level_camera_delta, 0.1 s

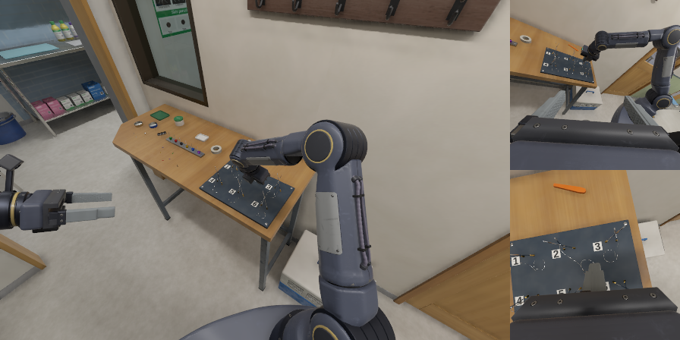R 20 612 562, 25 91 32, 78 1 -63, 0. L -333 376 276, 79 45 42, 60 -44 -67, 110. Camera 1558, 0 70 72, 100 0 0

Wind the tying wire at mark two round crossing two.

R501499498501500498500 L500500500500500500500
